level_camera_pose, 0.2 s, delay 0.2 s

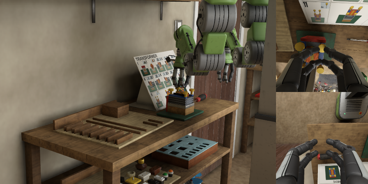R 488 401 2097, 0 100 0, -59 0 -81, 22, tips 18 -19 147, 18 19 147, -18 19 147, -18 -19 146. L 224 396 1902, 0 100 0, 55 0 83, 9, tips 19 11 145, 18 -14 146, -18 -6 143, -18 6 143. Base. Camera 536, 0 22 97, 100 -2 0
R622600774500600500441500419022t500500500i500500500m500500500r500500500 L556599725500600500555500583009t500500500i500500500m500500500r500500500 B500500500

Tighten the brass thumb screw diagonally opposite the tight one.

R622600774500600500441500419023t500499500r500500501 L556598725500600500528499596018t500507501i500496500m500488503r500512503
